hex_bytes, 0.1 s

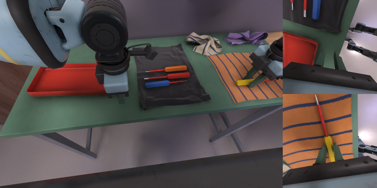R 408 369 304, 0 100 -1, 12 -1 -99, 22. L -59 316 207, -1 100 0, 13 0 -99, 27. Base. Head -7 56. Camera 383, 0 83 56, 100 0 0

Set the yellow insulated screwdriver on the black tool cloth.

7F67F27AF800800800D4F800800800800800800C14800800800800800
